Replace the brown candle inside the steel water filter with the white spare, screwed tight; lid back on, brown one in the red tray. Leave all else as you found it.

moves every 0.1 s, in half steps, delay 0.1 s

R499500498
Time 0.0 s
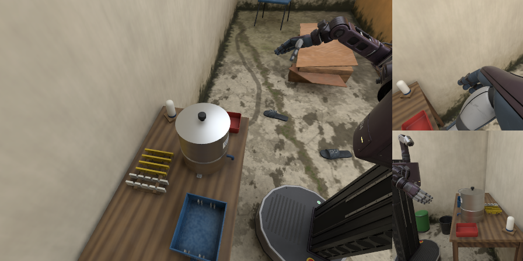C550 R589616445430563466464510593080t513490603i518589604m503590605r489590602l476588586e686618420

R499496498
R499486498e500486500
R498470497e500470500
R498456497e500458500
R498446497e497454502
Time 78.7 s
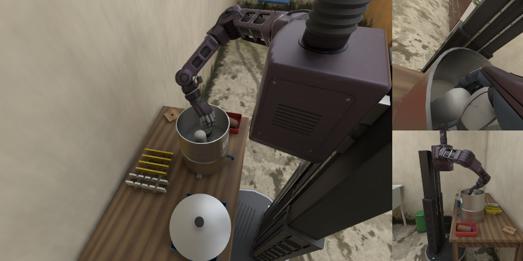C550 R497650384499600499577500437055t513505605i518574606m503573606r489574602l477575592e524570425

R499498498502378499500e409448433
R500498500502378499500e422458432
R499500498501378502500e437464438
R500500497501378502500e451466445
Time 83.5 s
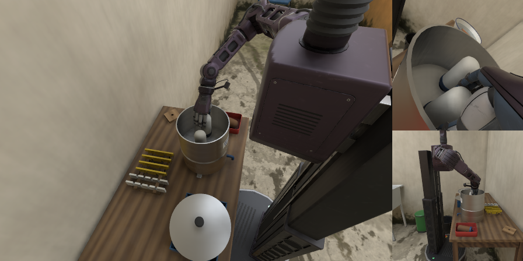C550 R497650384500600501473501404055t513505605i517573606m504573606r489573602l477575592e550572433

R497500497499376498500e404506474
R499500498500374500500e395496466
R499498498501376502500e390470460
R499498498501376502500e384452449
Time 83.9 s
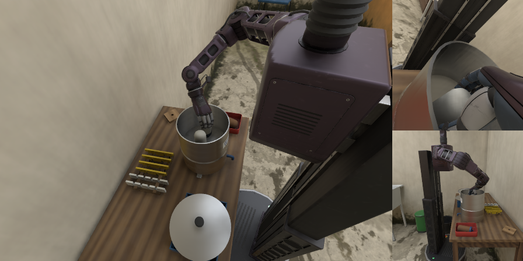C550 R497650384500600499553500415055t513505605i517573606m504573606r489573602l477575592e533573428

R500498500503376500500e386440439
R498500501503376500500e400448435
R499500498503376500500e414452432
R499500498502378499500e430462436
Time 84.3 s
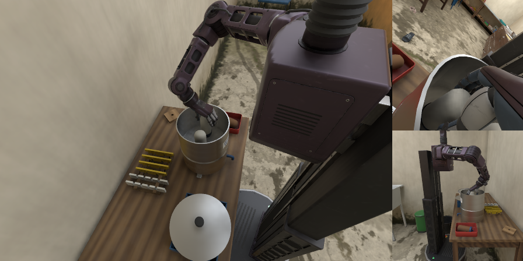C550 R497650384499600500598500483055t513505605i517573606m504573606r489573602l477575592e511564417

R500498497502378499500e441466440
R500498497500378500500
R499498496500382500500t499507500i500494500m500493500r500493500l500494500e464472454
R499500496500398500500t499511500i500490500m500489500r500490500l500490500
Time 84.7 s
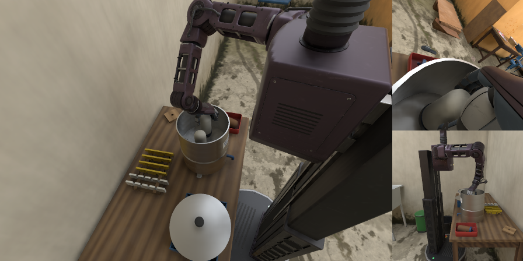C550 R496650384500600500579500561055t513505605i517573606m504573606r489573602l477575592e500557406

R499500496501420502500t500501500i500501500m500499500r500495500l500495500
R502498496501456502500t500509499i500498500m500500499r500498500l500499500
R502500496500482500500t501522496i500492499m500497498l500501500
Rt502533490i500483497m500492497
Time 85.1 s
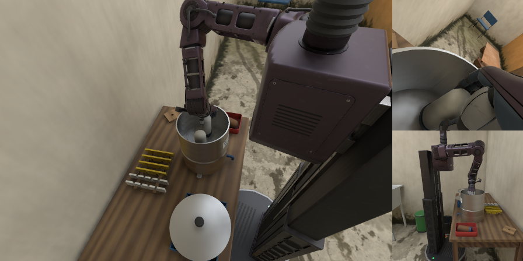C550 R496650384500600500533500594046t513510605i517570606m503569606r489566603l477568592e496554400

Rt502531491m500492498
Rt502533489i499481496m500487498r500495500l500495500
R501498502500520500500
R503498503500548500500
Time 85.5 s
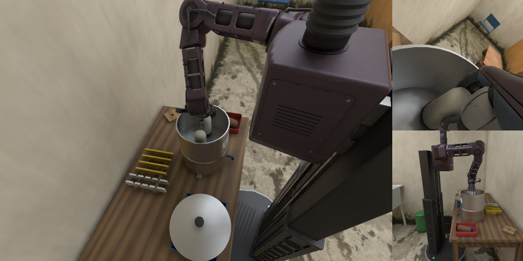C550 R496650383500600500532500595040t514514604i518567605m503568605r489565603l477567592e495554400

R503500503500582500500t502530491i500482497
R504500502500606500500t501527493i500485498m501489498
R504500502500620500500t501523494i500487498m501491498e532522544
R506500500500626500500t501520495i499489498m501492498
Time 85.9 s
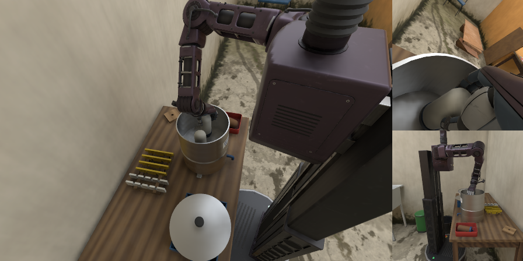C550 R496650384500600500570500571040t513514605i518567606m503567606r489561603l477563592e499556404

R506500500500626500500t501517497i499491499m501493499e544516549
R504500499500626500500t501516498i499492499
R503500497500626500500t502518497
R505500496500628500500t503521496i499491499
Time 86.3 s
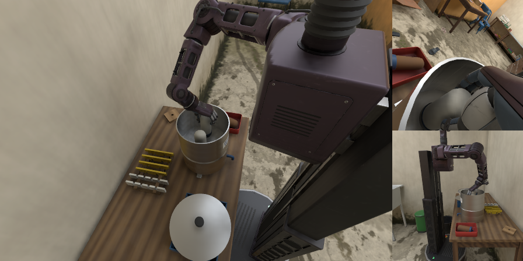C550 R497650384500600500600500497041t512512604i518566605m504567605r489561603l477563592e507560414

R505500496500624500500t503523495i499489498m500492498e601534567
R503500495499626498500t503526494i499488498m500491498
R502500496499624498500t503528493i499487498m500490498e612532552
R502500496500626500500i499486498
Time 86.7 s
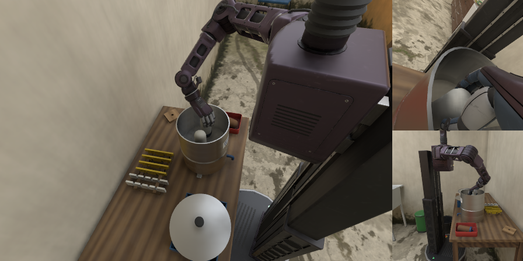C550 R497650384500600500564500423041t512513605i518566605m503567605r489561603l477563592e524565426

R502500496500620500500
R502500496498612501500
R499500496498602501500t505526494i499487498r501497499e579504517
R497500497500592500500t508525494i499488498m500490498r501496499e573510512
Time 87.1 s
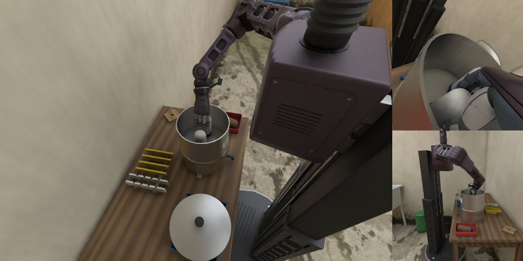C550 R498650384500600500490500401041t509513604i518566606m503567606r489562603l477563592e543567432

R497500497500586500500t510522495i499489498m500490498e570522506
R496500495500582500500t513520496i498490498m500491498r500497499e572540499
R499500496500582500500t516518497i497491499
R502500496500584500500i497492499m499494499r499501500
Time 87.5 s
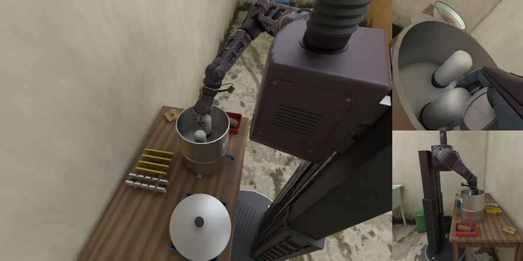C550 R497650383500600500437500422040t504513604i519566605m504567606r490559602l477563592e556571434

R502498496500582500500t516518497r500501500
R500498497500572500500t515520496
R497498503501558502500t511523495i498490498m500491498r501497499
R497500505501534502500t505523494i499488498m500489497r501495499
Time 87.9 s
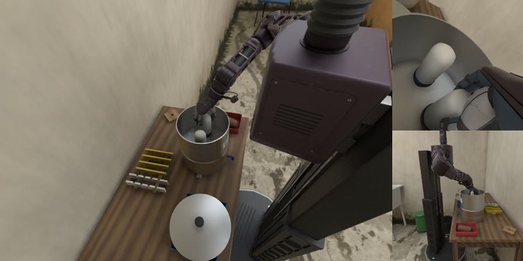C550 R497650382501600499407500463040t517514604i518566605m503568606r489562602l477563592e566581431

Rt499519495i499490498
Rt497517496
Rt497516497i498492499m500490498
Rt497514497i499494499m500492498
Rt499507499i499497500m500496499r500498500
R499500508503498500500t501500500i500501500m500501500r500501500
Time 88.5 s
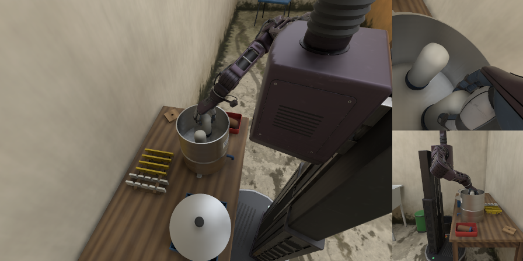C550 R497650382500600499403499477037t519516604i518564605m503567606r490563602l477563592e568584430

Rt501498500i500503500m500503500r500503500l500503500
R498500507502496499500t500496500i500504500m500504500r500505500l500505500
R497482503t496490500i500507500m500508500r500510500l500509500
R497458500t493489500i499507500m500505500r500508500
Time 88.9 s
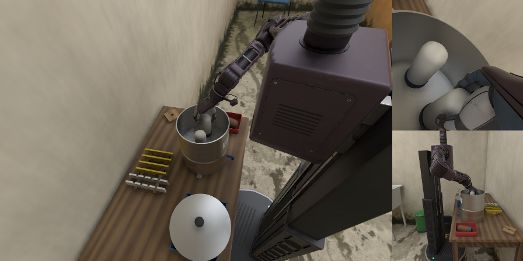C550 R497650383500600500403500475045t521513604i518569606m504571606r490567602l477567592e568583430

R499426496500502500500t493494500i499504500m500501500l501505500
R499402493500504500500i499500500
R489408481496504498500l500502500
R476430463489504496500t499501500i500499500
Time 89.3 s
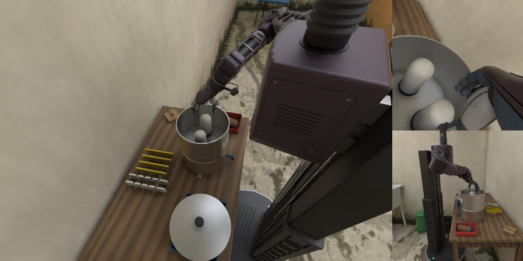C550 R497634383499600499403499476056t514505604i517574606m504574606r490573602l477574592e569578432

R466462432479502494500
R464482405474500494500l500501500e415526493
R469492385469498492500
R475494380469498492500
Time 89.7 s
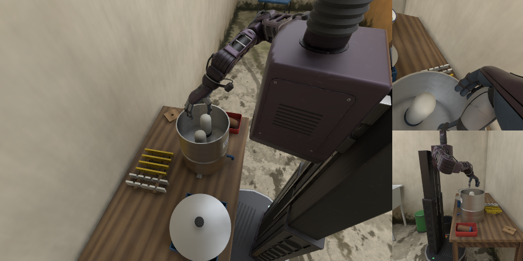C550 R491627368503599485403500477055t513505604i517573606m504574606r490574602l477575592e558579432

R479494376468498493500
R479492379469500495500
R476496382468500493500
R473500384469500492500e427554444
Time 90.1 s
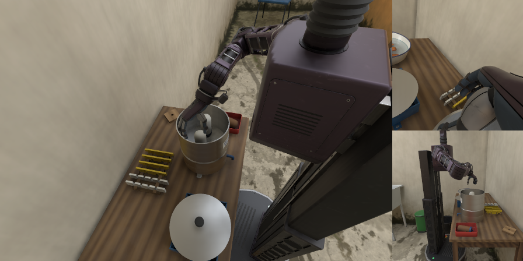C550 R487626344508593465403500476055t513505604i517573606m504574606r490574602l477575592e540589426

R476510384471502493500e439562434
R480524386473508496500t499502500i500499500m500497500r500498500l500499500e457574424
R491544393476518497500t500505500m500498499l500498500
R501564402482524497500t500501500i501500500r500499500l500499500
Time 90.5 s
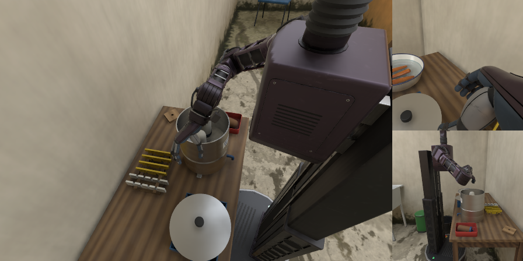C550 R482629321511584448402500479053t513506604i517573606m504572606r490573602l477574592e527601413

R513580413489530499500t500506500i500498500m500498500r500499500l500499500
R519592421493534501500t500499500i500500499m500499500
R522596429494536502500t500499500i500498500e576586401
R523600431496536501500e581572400
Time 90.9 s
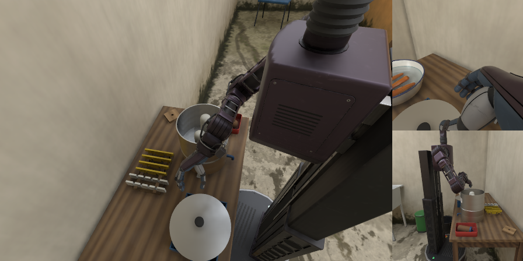C550 R484644304501580439400500500049t513510604i518572605m504570605r490572602l477573592e533621394

R521586441496532501500e571552414
R517564455497524500500
R509538474498514501500
R502518490
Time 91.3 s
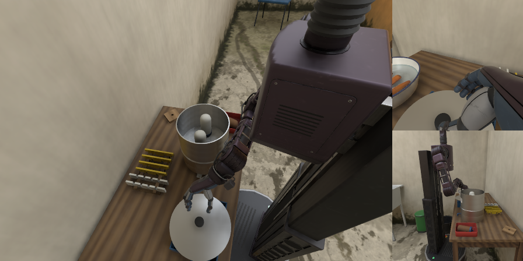C550 R487659294489578438402500519050t513508604i518571606m504570605r490571602l477573592e547632377

hold
hold
hold
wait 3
R498500501
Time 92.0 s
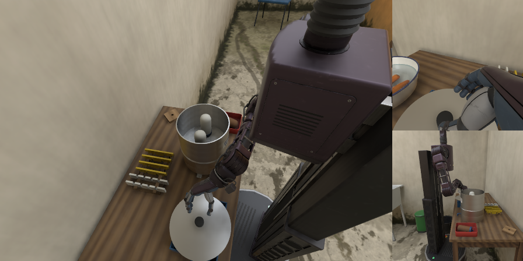C550 R487660293487578438402500520050t513508604i518571606m504570605r490571602l477573592e549633375

hold
hold
hold
R499520490t500505500i500495500m500495500r500495500l500496500
R499540483
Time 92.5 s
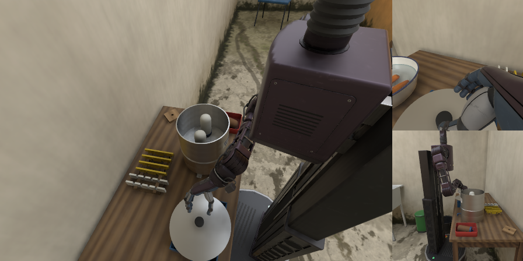C550 R487660294487578438402500520050t513508604i518571606m504570605r490571602l477573592e548633375

R498556476t500501500i500499500m500499500l500496500
R498558479t500506500i500498500m500499500
R497552484t499500500i500499500e503504479
R499540493t500507499i500495499m500497499e501502489
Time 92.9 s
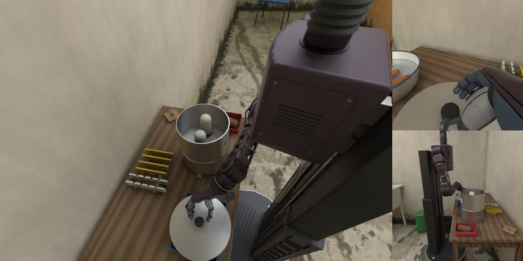C550 R487669290487578438402500520043t513512605i518567606m504567605r490567602l477568592e550634371

R500524497t500499500i500499500m500499500
hold
Ri500502500
Rt500506500i500494500m500495500r500494500l500495500
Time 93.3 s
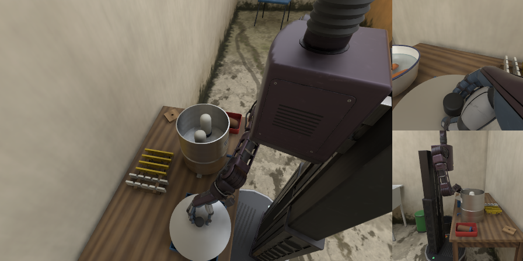C550 R487675289487578438402500520038t513514604i518565605m504566605r490567602l477568592e550634369

Rt500512500i500488500m500488500r500488500l500489500
Rt500502500i500498500m500499500r500494500l500494500
Rt500506499i500498499m500500499r500497500l500497500
Rt501514496i499496498m500500499
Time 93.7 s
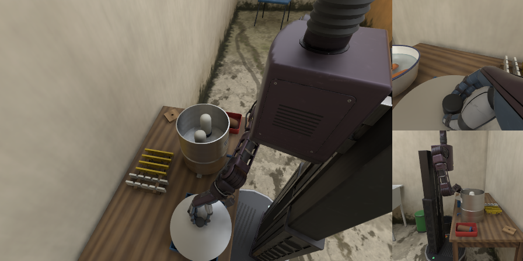C550 R487675289487578438402500520027t513519605i518559606m504559606r490558602l477560592e550634369

Rt502519495i499491498m500497499
Rt501510498i500494499m500498500
R497500500t501511497i500490498m500494499r500496500l500496500
hold
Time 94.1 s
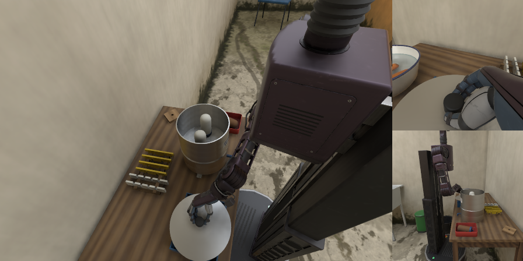C550 R487675289487578438402500520026t513522604i518561605m503561605r490558602l477560592e550634369

Rt501512497
Rr500499500
hold
R500492500
R499476498500498500500
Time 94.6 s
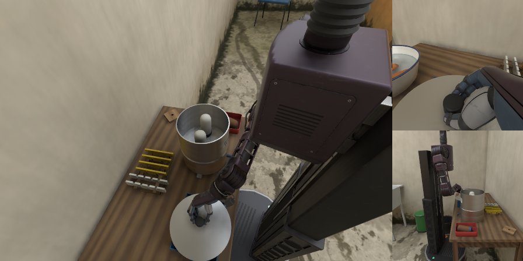C550 R487675289487578438402500520025t512521604i518559605m503560605r490555602l477556592e550634369

R497448500502492499500t502514496
R496416498504484499500t502515496i499491498e455486530
R494392505504476499500t502516496i499490498e435478544
R492382515503472500500t503518494i500489497m500494498e423468552
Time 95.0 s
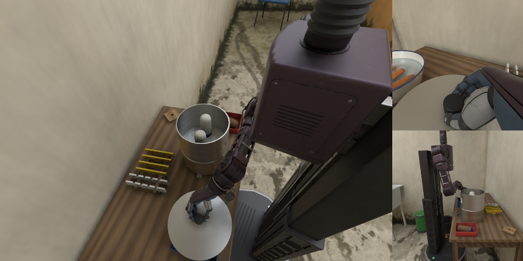C550 R487663289492579439401500513025t512521604i517559605m503560605r490555602l477556592e547633372

R487382532503470500500t503519494i500488497e421458561
R485388547503470500500t503519494i500487497m500493498r500498500l500499500e420444573
R481392558502470499500
R479394568500470500500
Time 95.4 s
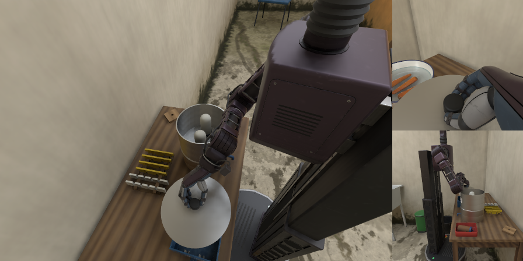C550 R485641296504580440400500494025t512522604i518559605m503560605r490554602l477556592e532626383

R481404576500474500500
R487416590500480500500
R497436602e515416605
R509458613500500500500e552428605
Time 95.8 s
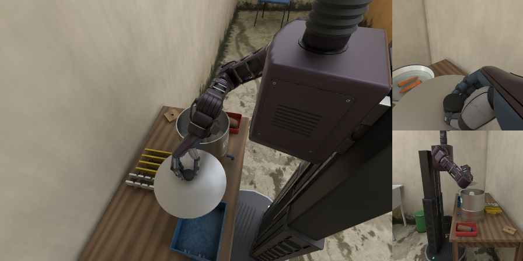C550 R482623312513580442403500478024t512522604i518559606m503560605r490553602l477555592e523610401

R517476619500508500500e584440596
R523490620500514500500e606446586
R525496620500516500500
R527500619500516500500
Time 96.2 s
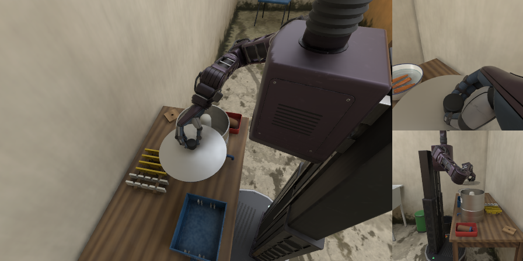C550 R486619335510580441401500484024t512522604i518559606m503560605r490553602l477555592e537597420

R526500617500516500500
R526500617500516500500
R525504613500516500500
R524510603502516499500
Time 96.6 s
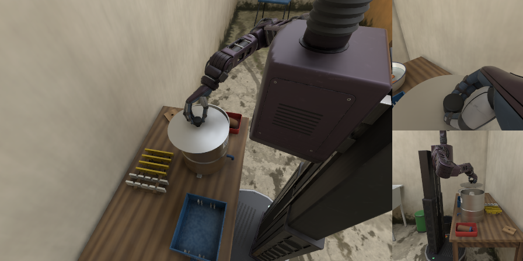C550 R491619359503580440400500495024t512522604i518559606m503560605r490553602l477555592e561585430

R518524577502514499500
R512538545502512499500
R507538518500508500500
hold
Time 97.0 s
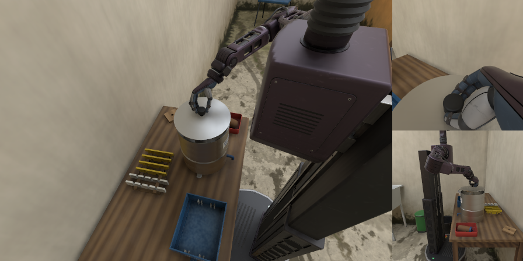C550 R494625373498580440400500504024t512522604i518559606m503560605r490553602l477555592e575577431

hold
hold
hold
hold
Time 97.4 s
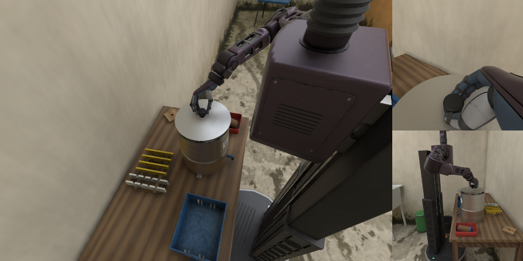C550 R494626373497580440400500505024t512522604i518559606m503560605r490553602l477555592e576577431

Rm501492497
R499498496
hold
hold
